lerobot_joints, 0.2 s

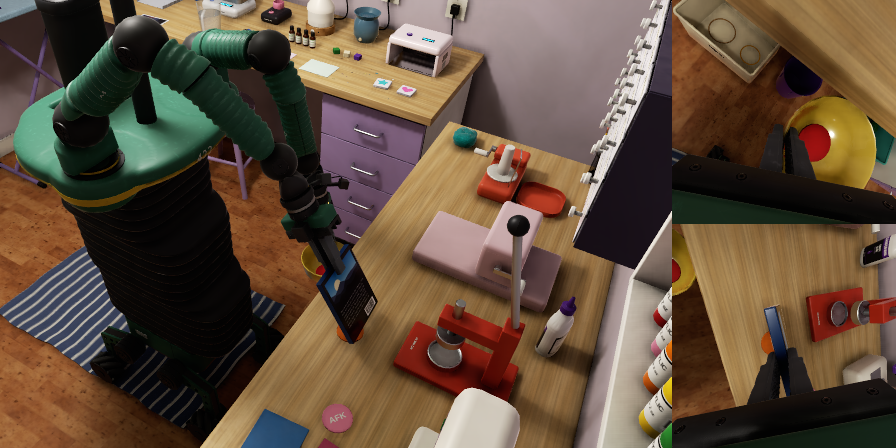R joints -1 38 12 99 140 -17 -49, 644 -114 1024, 51 2 -86, 86 5 51, 13. L joints -20 62 -15 116 152 25 67, 504 140 797, 39 -8 -92, 33 -92 23, 7. Torso joints 724. Base. Camera 992 -815 1868, -33 66 -68, 87 49 5
{"right_j1.pos": -0.5, "right_j2.pos": 37.6, "right_j3.pos": 12.3, "right_j4.pos": 99.2, "right_j5.pos": 140.5, "right_j6.pos": -16.7, "right_j7.pos": -49.4, "right_grip.pos": 12, "left_j1.pos": -20.2, "left_j2.pos": 62.2, "left_j3.pos": -14.7, "left_j4.pos": 116.3, "left_j5.pos": 151.7, "left_j6.pos": 24.6, "left_j7.pos": 66.6, "left_grip.pos": 6, "t1.pos": 724.0, "forward.pos": 0.0, "left.pos": 0.0, "turn_left.pos": 0.0}

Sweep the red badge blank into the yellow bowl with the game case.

{"right_j1.pos": 4.5, "right_j2.pos": 40.2, "right_j3.pos": 12.7, "right_j4.pos": 95.8, "right_j5.pos": 140.1, "right_j6.pos": -15.9, "right_j7.pos": -51.3, "right_grip.pos": 0, "left_j1.pos": -20.0, "left_j2.pos": 62.2, "left_j3.pos": -14.7, "left_j4.pos": 116.4, "left_j5.pos": 151.7, "left_j6.pos": 24.9, "left_j7.pos": 66.6, "left_grip.pos": 0, "t1.pos": 724.5, "forward.pos": 0.0, "left.pos": 0.1, "turn_left.pos": 0.0}
